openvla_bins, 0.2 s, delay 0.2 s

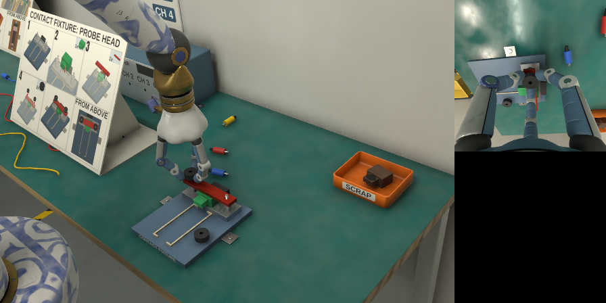R -71 40 987, 10 82 57, 98 -19 10, 22, tips 0 -19 146, 17 9 146, -15 11 146. Base. Camera 651, -11 -82 -57

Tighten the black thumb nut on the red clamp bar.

128 128 128 136 198 176 12 128 128 128 128 128 128 128 128 128 128 128 128
